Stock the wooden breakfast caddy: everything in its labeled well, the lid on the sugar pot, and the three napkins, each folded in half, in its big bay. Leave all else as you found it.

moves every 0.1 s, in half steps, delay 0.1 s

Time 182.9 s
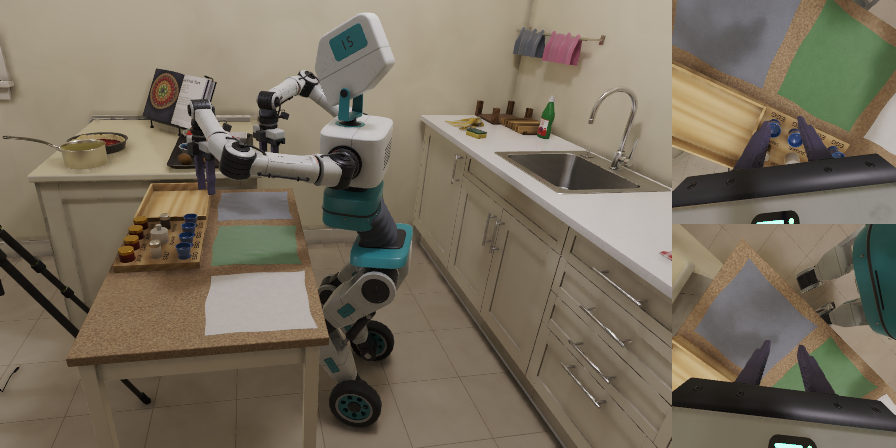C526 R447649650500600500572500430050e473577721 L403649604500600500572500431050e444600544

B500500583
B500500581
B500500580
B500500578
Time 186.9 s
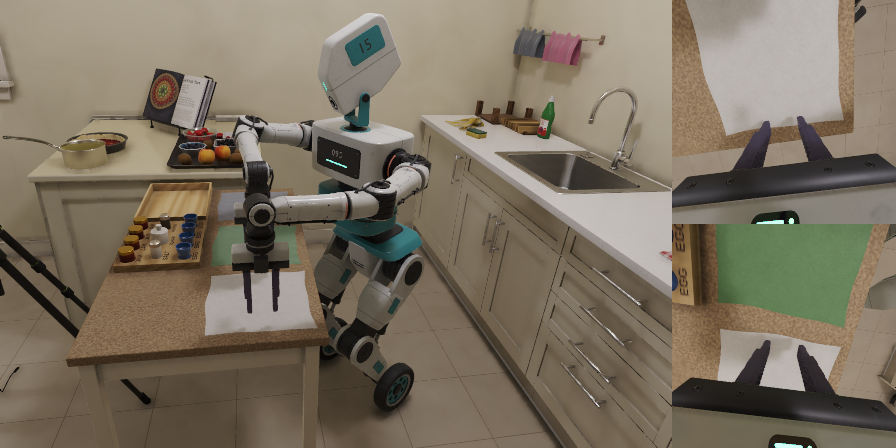C526 R454675542500600500599500517050e437599614 L464675483500600501599500517050e532612514

R500532498 L500532498
R500526500 L500528500
R500518500 L500518500
R500512500 L500510500
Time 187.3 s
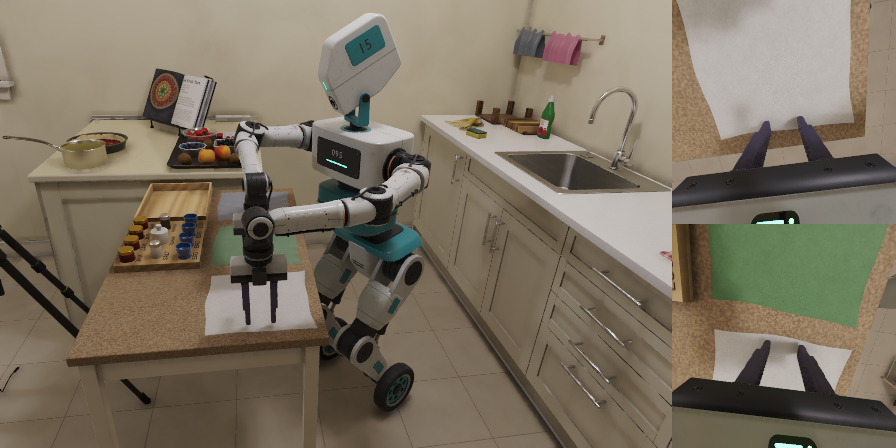C526 R453682541500600500599500517050e437603613 L463682482500600500599500517050e531615514

R500506500 L500506500
R500502500
hold
hold
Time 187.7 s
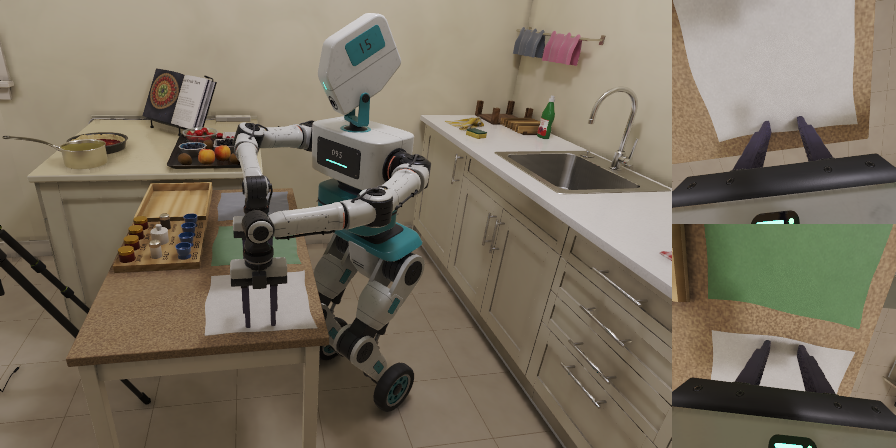C526 R453684541500600500599500517050e437604613 L463684482500600500599500517050e531616514

R500500500
R500502500 L500502500
R500504500 L500504500
R500506500 L500506500
R500506500 L500506500
R500506500 L500506500
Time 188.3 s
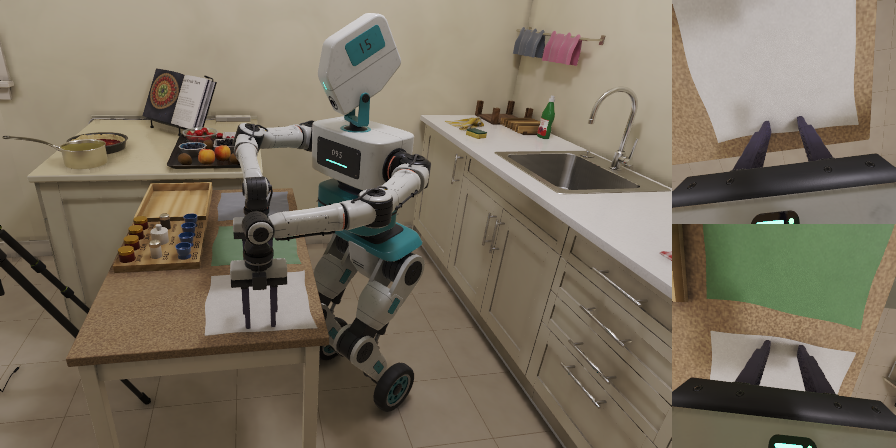C526 R453685541500600500599500517050e437604613 L463685482500600500599500517050e531616514

R500506500 L500506500
R500506500 L500506498
R500504500 L500504498
R500504500
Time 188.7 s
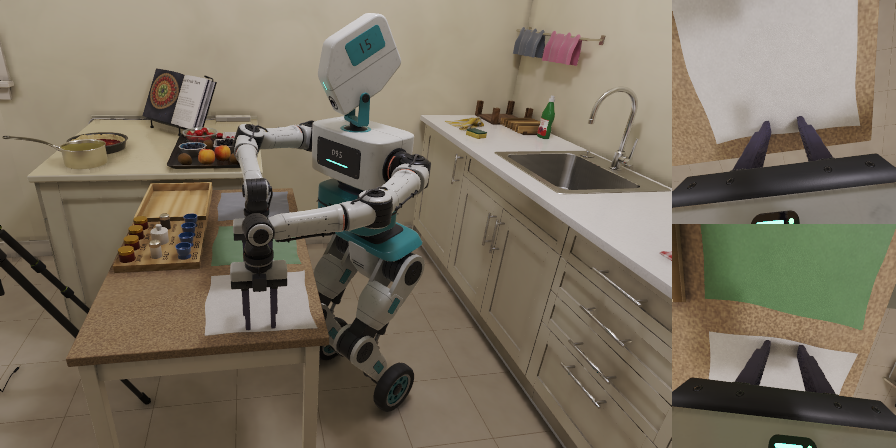C526 R453686541500600500599500517050e437605613 L463686482500600500599500517050e531617514

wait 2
R500504500502500500494 L500504500500502500494
hold
L500504498500500500500
hold
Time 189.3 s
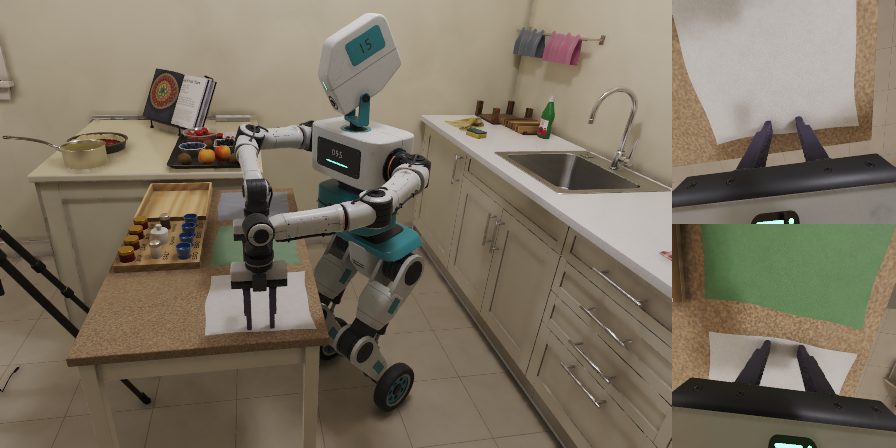C526 R453686541500600500599500517050e437605613 L463686482500600500599500516044e531617514

hold
hold
R500504500500500500495 L500504500500500500496
hold
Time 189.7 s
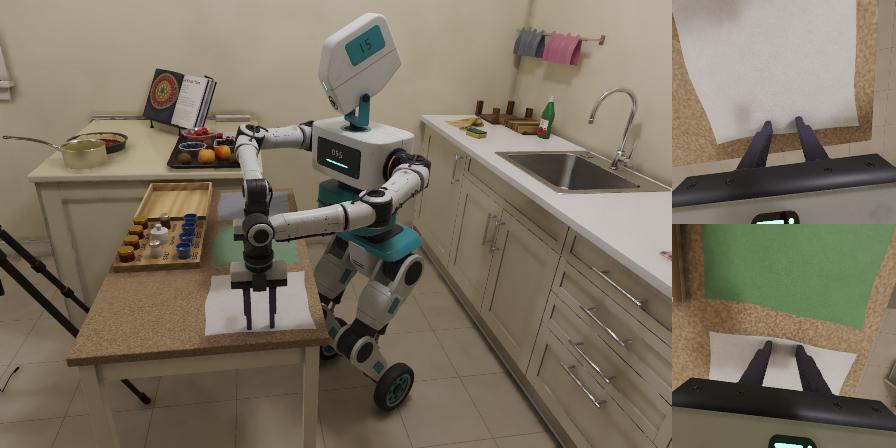C526 R453686541500600500599500517040e437605613 L463686482500600500599500516040e531617514

hold
hold
R500504500500500500495 L500504500500500500495
hold
hold
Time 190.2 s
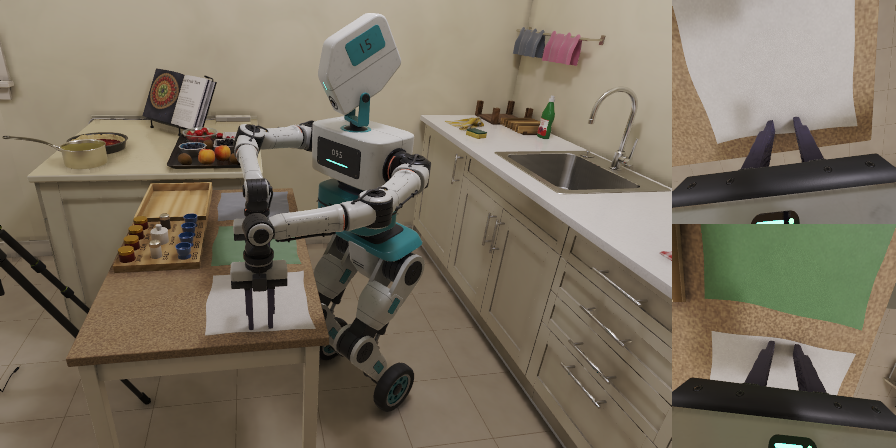C526 R453686541500600500599500517035e437605613 L463686482500600500599500517036e531617514

hold
R500504500500500500496 L500504498500500500495
hold
hold
hold
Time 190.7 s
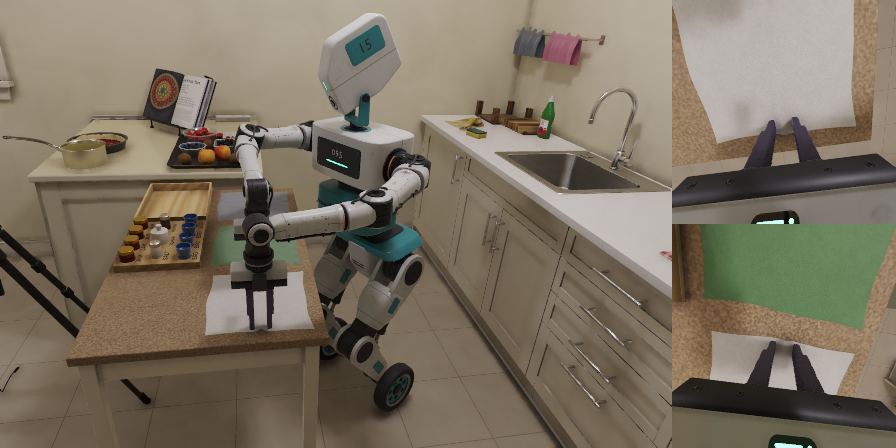C526 R454686541500600500599500517031e437605613 L463686482500600500599500517031e531617514

R498504500500500500494 L500504500500500500495
hold
hold
hold
R498504498500502500496 L500504500500500500495
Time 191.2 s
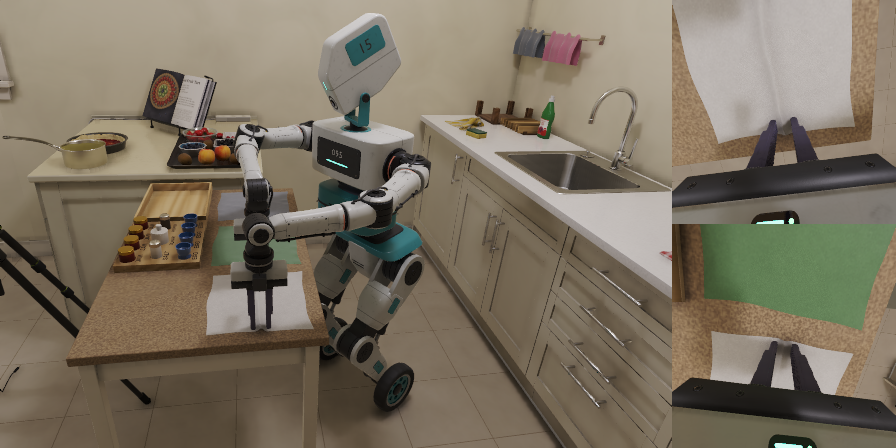C526 R454686541500600500599500517025e437605613 L463686482500600500599500517026e531617514

hold
hold
hold
R500504500500500500495 L500504500502500500495
hold
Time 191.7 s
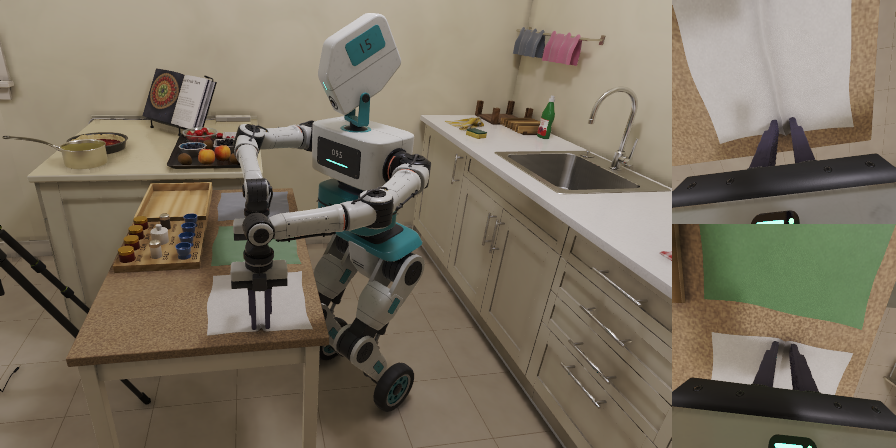C526 R453686541500600500599500516022e437605613 L463686482500600499599500517022e532617514

hold
hold
R498504500500498500495 L500504500500500500495
hold
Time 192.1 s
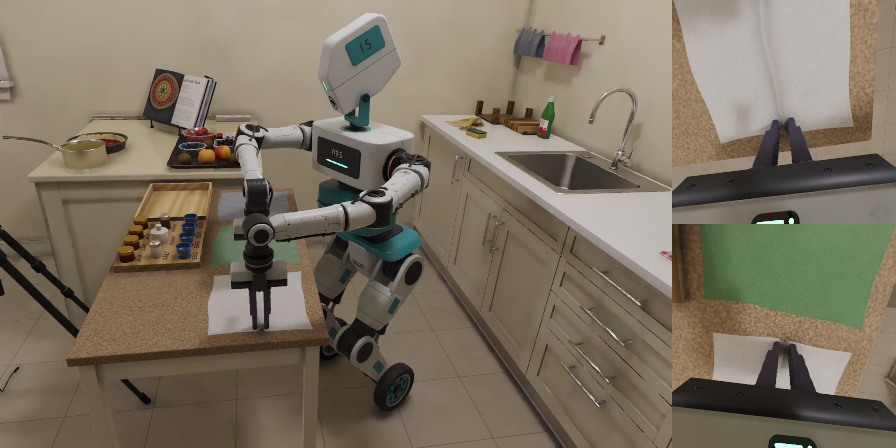C526 R454686541500600500599500516012e437605613 L463686482500600500599500517012e531617514

hold
hold
R500504500500502500497 L500504500500500500497
R500504500500500500505 L500504500500500500505
R498504500500500500514 L500504500500500500514
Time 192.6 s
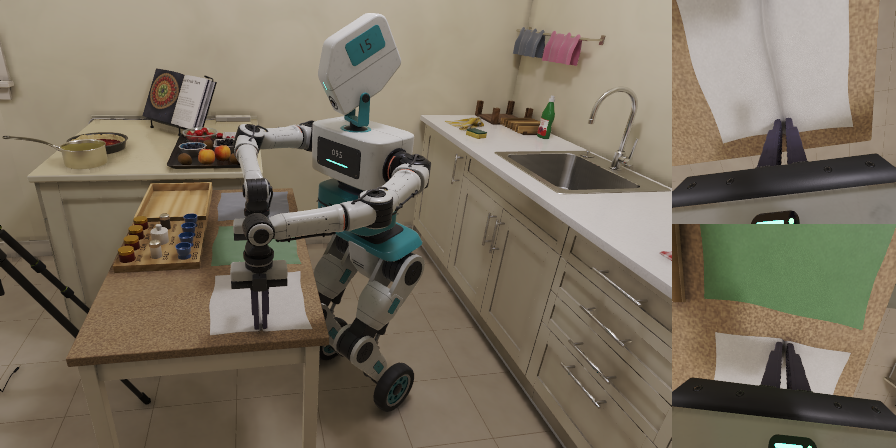C526 R454686541500600500599500516009e437605613 L463686482500600500599500517008e531617514

hold
hold
R500504500502500500497 L500504500500500500497
R500504500 L500504500500500500492
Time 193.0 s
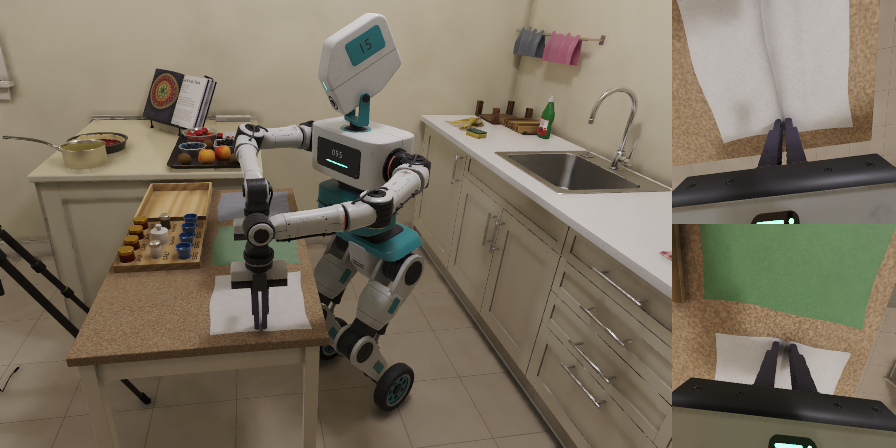C526 R453686541500600499599500516022e437605613 L463686482500600500599501517016e532617514

hold
hold
L502504500
hold
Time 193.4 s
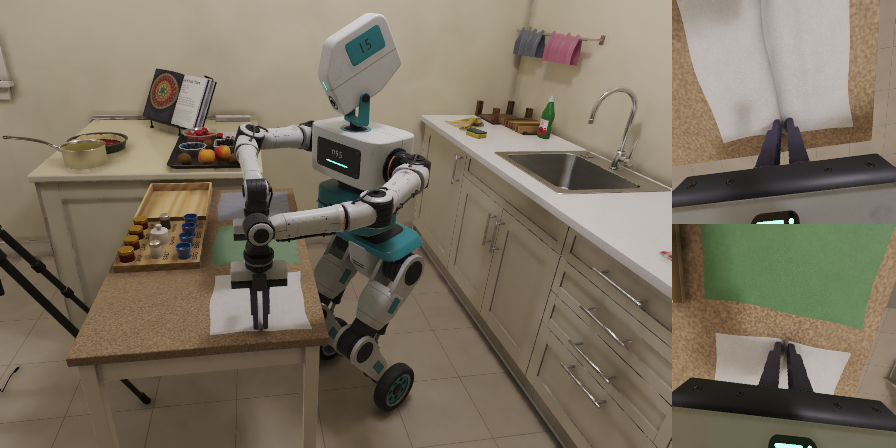C526 R453686541500600500599500516002e437605613 L463686482500600500599500517002e532617514

R500504500500500500495 L500504500502500500495
hold
hold
hold
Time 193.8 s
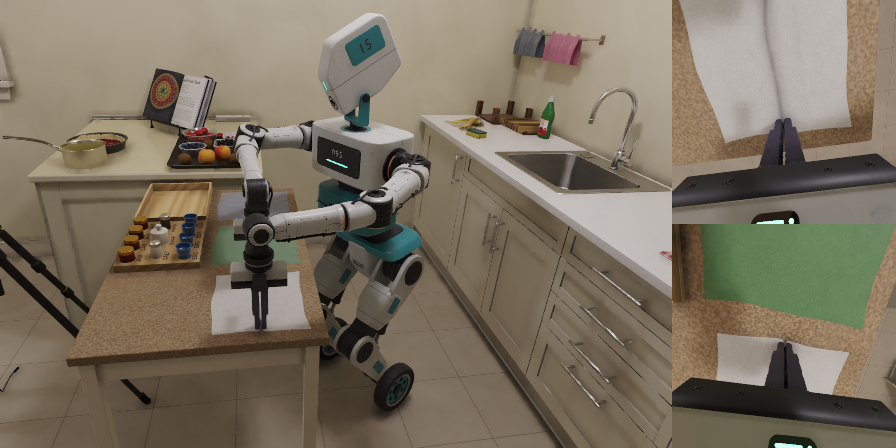C526 R453686541500600500599500516002e437605613 L463686482500600500599500517005e531617514

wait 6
R500502500 L500502500
R500498500 L500500500
R500494500 L500494500
R500488500 L500488500
R500482500 L500482500
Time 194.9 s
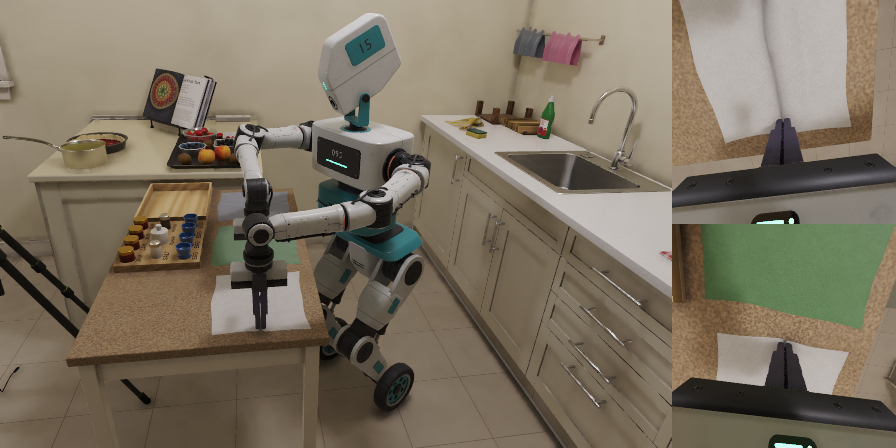C526 R453685541500600500599500516002e437605613 L463685482500600500599500517002e531617514

R500478500 L500480500
R500476502 L500476500
R500474502 L500472502
R501470504 L501468504
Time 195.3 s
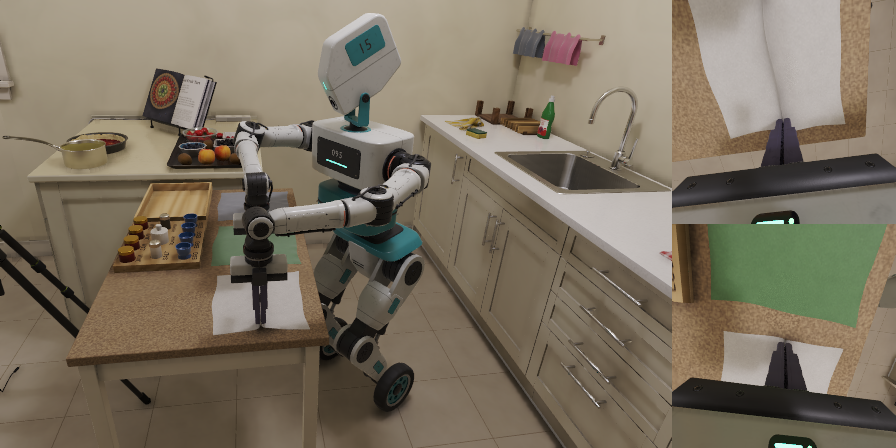C526 R454681541500600500599500516002e437602613 L463681482500600500599500517002e531615514

R501466506 L503468506
R501466508 L503466508
R502464510 L501464508
R502464510e500472510 L502464510
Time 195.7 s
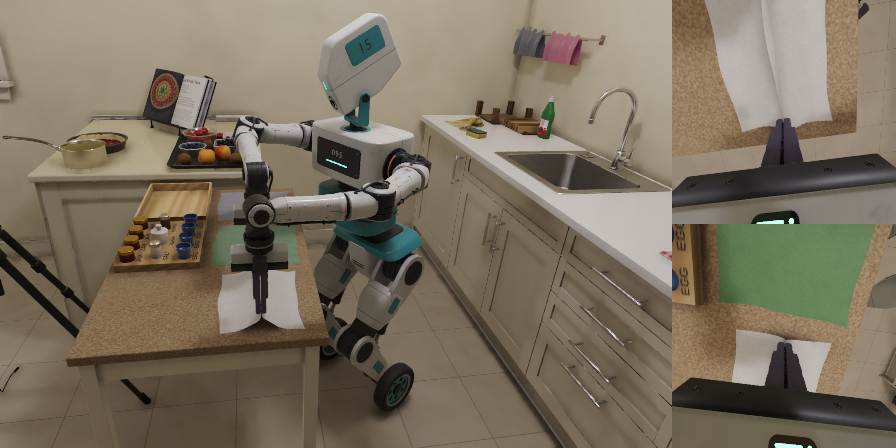C526 R454673542500600500599500516002e437598615 L464673483499600500599500517002e532611514

R502464510 L502462510
R502462510 L502462510
R502462510 L502464510
R502462510 L502462512
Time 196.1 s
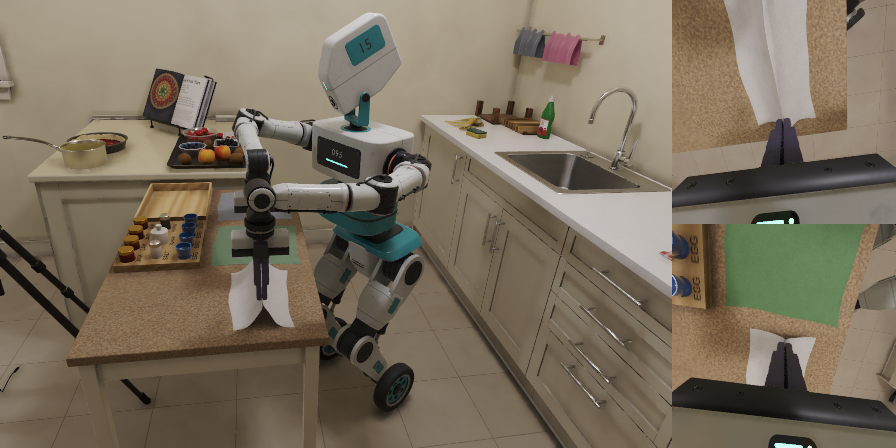C526 R454665544500600500599500516002e436593617 L464665485500600500599500517002e533607514

R502462512 L502462512
R502464514500498500500 L504464511
R500466514 L505466515500498498500
R499468516502496500500 L507468519500496498500
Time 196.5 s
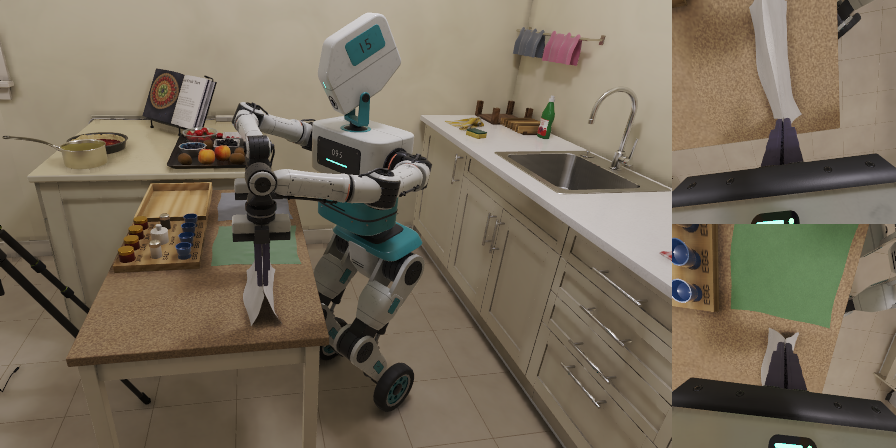C526 R455657547500600500599500517002e436588620 L465657488500600500599500517002e534603514

R496470521502494500500 L508468523500494500500
R494470523500492500500 L511470527500492500500
R493472528500490500500 L514472532500490500500
R489476530500486500500 L515478538502486500500
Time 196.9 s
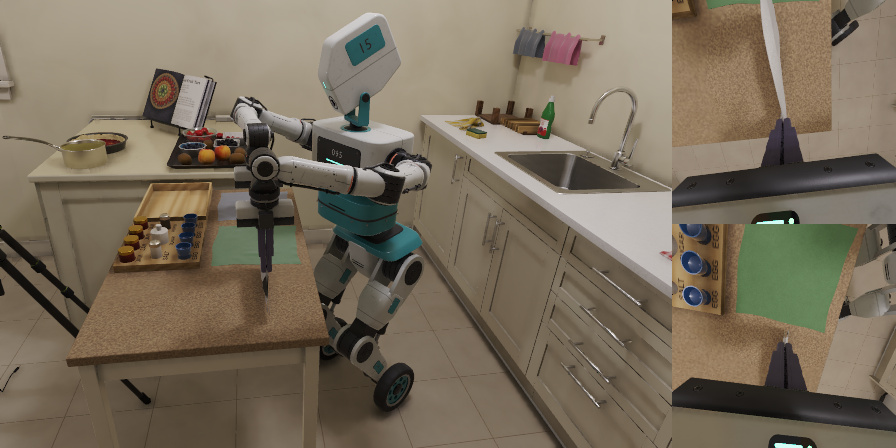C526 R454650551500600500598500521002e434585624 L466650493500600500598500521002e537600513

R483482531502484500500 L515482542502484500500
R479488532502482500500 L516486546502482500500
R478490534500480500500 L516490546500480500500
R473492533500478500500 L515494550500478500500e520490497
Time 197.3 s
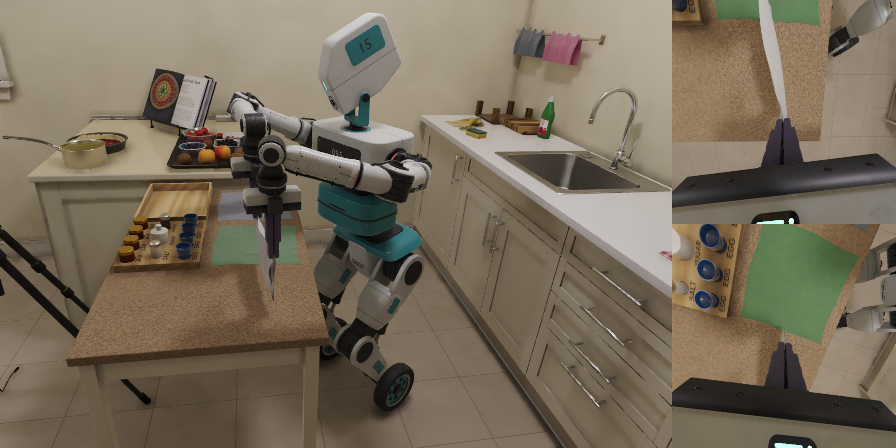C526 R450646558500600500595500533002e430583630 L470645502500600500595500533002e542599512

R471496531502476500500 L513496553502476500500e520478501
R471500531502476500500 L514498554502476500500e516478501
R469500530500476500500 L514500554502476500500e514486500
R470500527500476500500 L514500554502476500500
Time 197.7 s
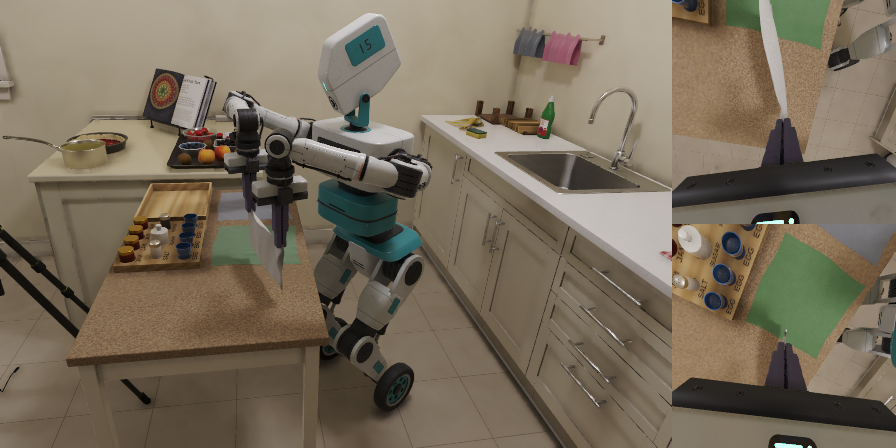C526 R444644565500600500587500549002e425584637 L473644514500600499587501549002e546595511

R472500527500476500500 L512500555502476500500
R474500525500476500500 L512500555502476500500
R474500525502476500500 L510500555502476500500
R475502523502480500500 L509500551500478500500
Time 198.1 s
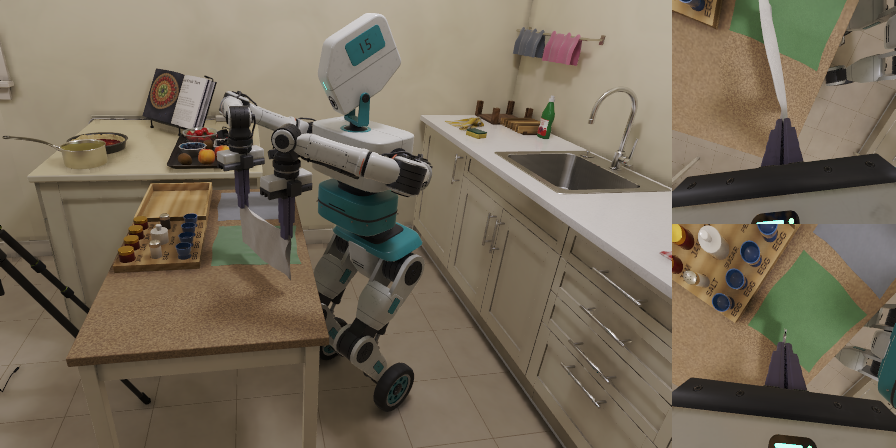C526 R438644571500600500577500564002e420585644 L476645526500600500577500564002e548593511

R479502520500482500500 L508500545500482498500
R482500515500484502500 L507500539502486500500
R488498512500488502500 L505500532502488500500
R493500507500492500500 L503500520500490500500
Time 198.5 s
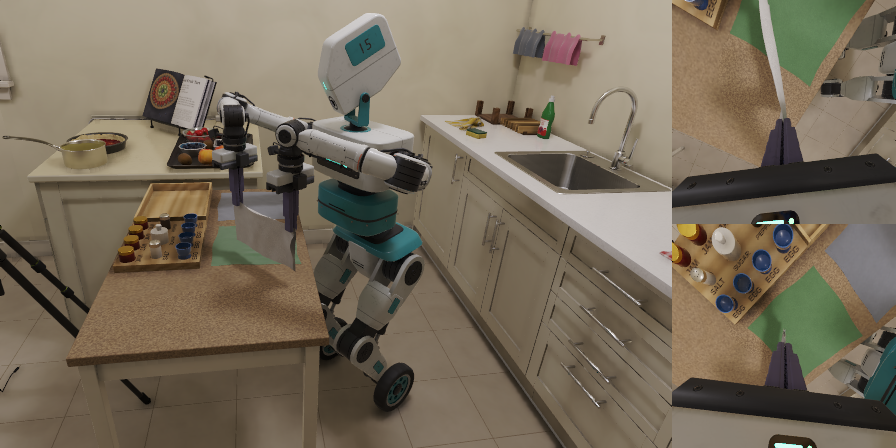C526 R433645576500600500567500575002e418587648 L478645536500600500567500574002e547592512

R495500505500494500500 L500500512
L499500506500498500500
hold
hold
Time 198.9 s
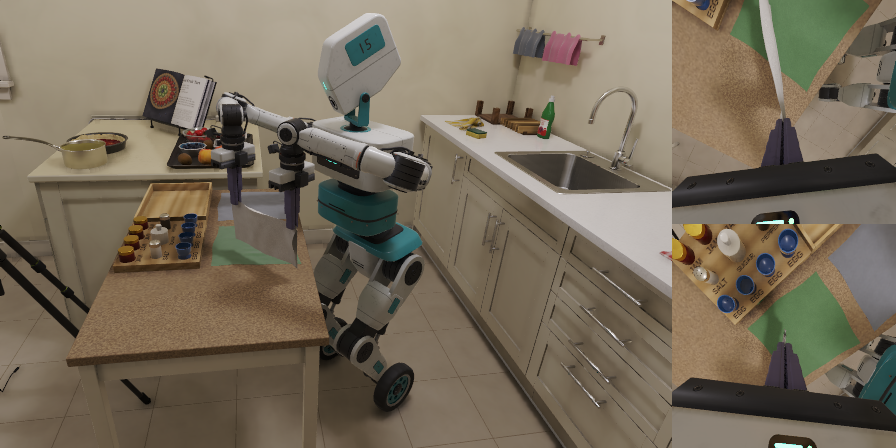C526 R432645577500600500563500578002e417587650 L478645539500600500563500577002e547591512

hold
hold
hold
hold
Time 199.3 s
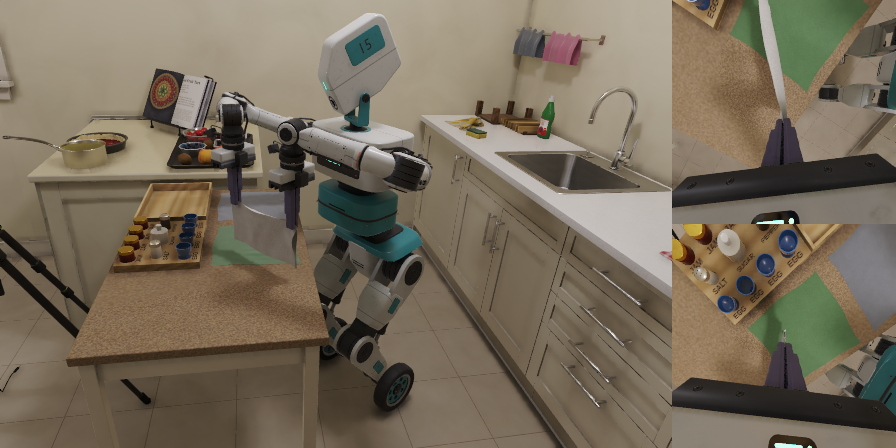C526 R432645577500600500563500577002e417587650 L478645539500600500563500577002e547591512

hold
hold
hold
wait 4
B500500497
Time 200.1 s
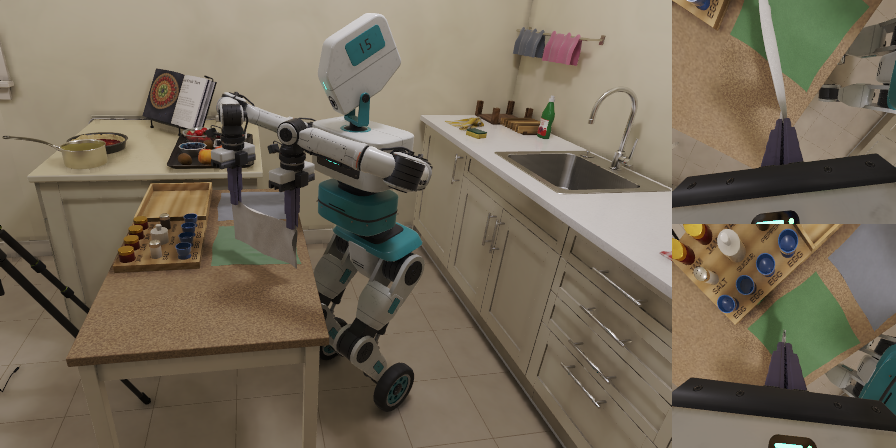C526 R432645577500600500563500577002e417587650 L478645539500600500563500577002e547591512

B500500489
L500500500 B500500477
R498500502 B500500465
B500500454
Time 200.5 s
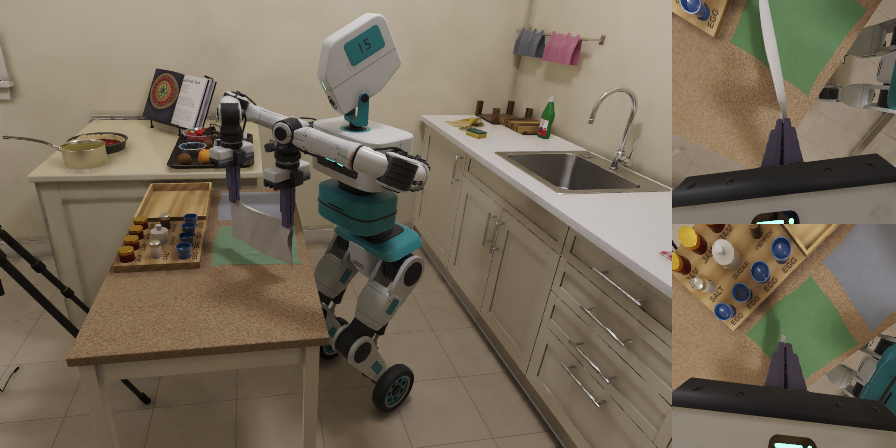C526 R429645582500600500567500574002e418587654 L473645542500600500567500574002e542591512

R498500502 L498500502 B500500444
B500500437
B500500431
B500500427
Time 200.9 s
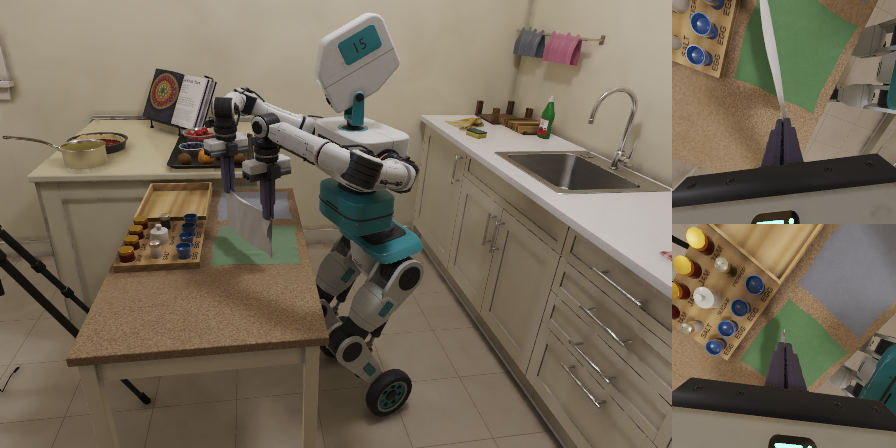C526 R421645602500600500579500561002e422587673 L457645555500600500579500561002e521591513

B500500425
B500500425
B500500427
B500500431
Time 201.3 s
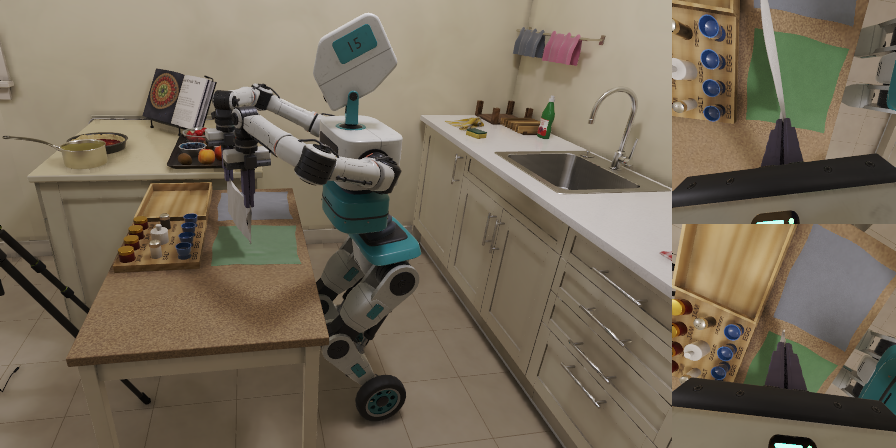C526 R416645629500600500591500541002e434587698 L441645575500600500591500541002e494591519

B500500437
B500500444
B500500453
B500500464
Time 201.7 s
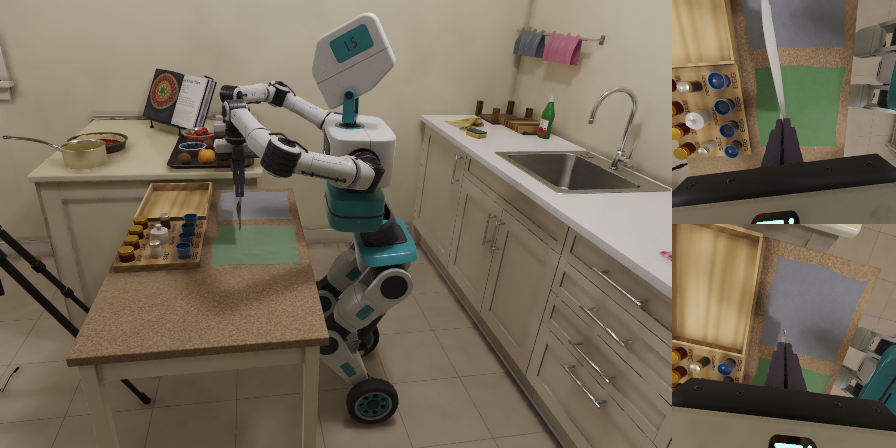C526 R417645652500600500597500524002e448587717 L431645594500600500597500524002e471591530

L500500498 B500500476
R500500498 B500500488
R499500496
R500500498 L502500498
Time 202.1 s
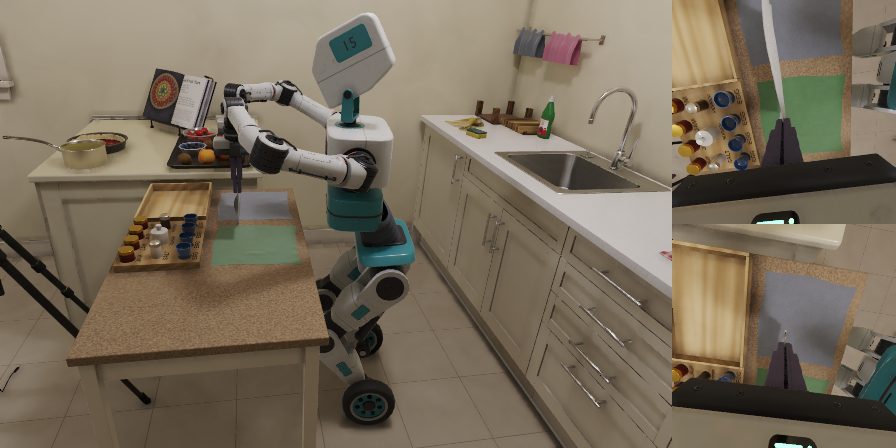C526 R418645659500600500598500518002e455587724 L429645601500600500598500517002e463591535

hold
hold
hold
hold
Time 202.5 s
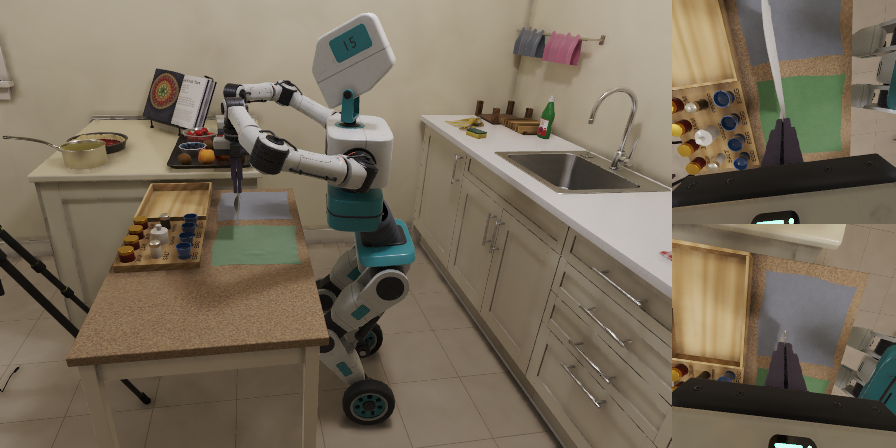C526 R418645659500600500598500518002e455587723 L429645600500600500598500518002e463591535

hold
hold
hold
hold
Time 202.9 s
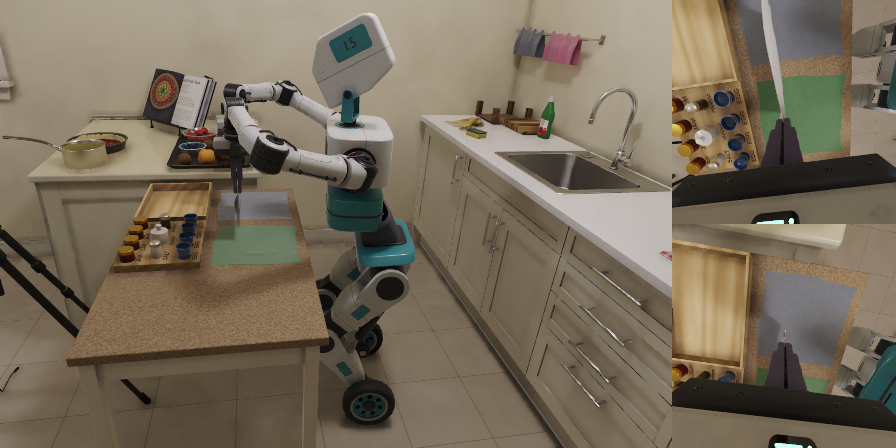C526 R418645659500600500598500518002e455587724 L429645600500600500598500518002e463591535

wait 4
R497500505 L497500505500500502500
R492500510500500502500 L492498510
R485498517499500506500 L483498517499500504500
R478496524497502509500 L476498524497500509500
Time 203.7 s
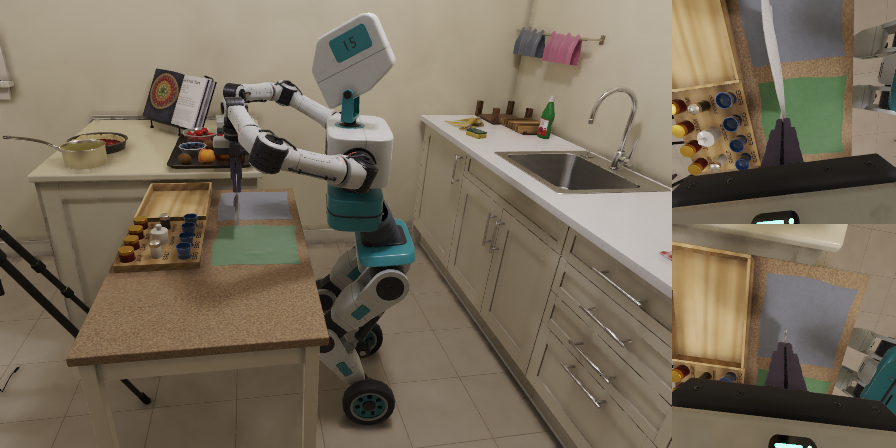C526 R417645660499600500598501518002e455587724 L428644602499600500598501518002e463591536

R469496534498502511500 L469496534498502513500
R463496543498500514500 L462494541498502514500
R456496548497500517500 L455494546497500517500
R452494551497502517500 L452494551497500517500
